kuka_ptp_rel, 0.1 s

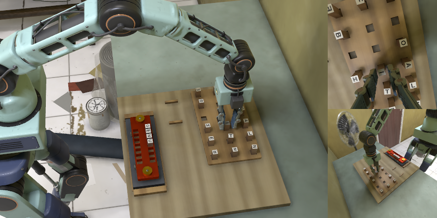R joints 10 55 10 76 -11 50 -86, 633 -35 65, 0 0 -100, 100 0 0, 26. Torso joints 409. Base. Camera 324 -823 1162, 9 62 -78, 99 -15 0

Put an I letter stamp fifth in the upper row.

PTP_REL {A1 -0.01, A2 0.08, A3 -0.01, A4 -0.09, A5 0.00, A6 0.02, A7 0.00}
GRIP(0.0)
